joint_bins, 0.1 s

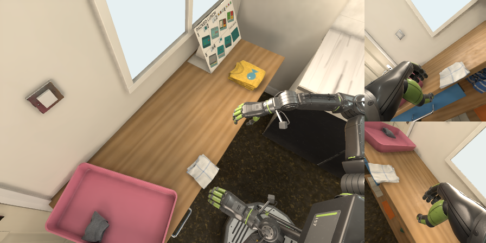R joints 110 71 -100 109 91 -50 10, 507 -267 161, 15 8 -99, 85 50 17, 41, tips 15 19 125, 21 75 125, 4 75 125, -13 75 122, -28 77 109. L joints 41 23 -64 141 -19 -107 61, 423 63 90, 56 0 -83, -83 -3 -56, 44, tips 15 -17 124, 21 -76 125, 4 -77 125, -13 -77 122, -27 -79 110. Torso joints 285. Base. Camera 455 266 980, 30 -39 -87, -80 -60 -1

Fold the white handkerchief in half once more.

128 128 128 128 128 128 128 110 128 128 128 128 128 128 128 128 128 128 128 128 128 128 128 123 128 110 116 100 138 142 117 128 128 128 128 128 128 128 128 128 128 128 128 128 128 128 128 128 128 128
